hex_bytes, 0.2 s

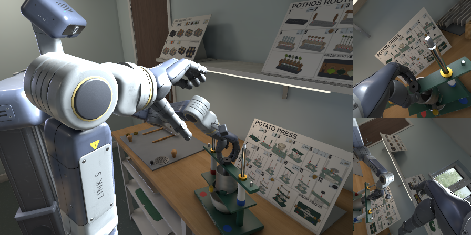R 15 136 399, 58 71 41, 13 -58 80, 96, tips 15 -12 123, 21 106 124, 4 106 125, -13 107 122, -28 104 102. L 155 440 683, -1 100 0, -90 -1 -44, 28, tips 16 -25 124, 23 -70 125, 6 -68 125, -9 -42 57, -22 -41 52. Base. Camera 675, -2 37 93, 100 6 0

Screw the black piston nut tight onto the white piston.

8008008008008008000008008008008008008008008008008008008008008008008008008007FE7FB2F7AF380281C8028008008008007EF803800800800800800800800800800
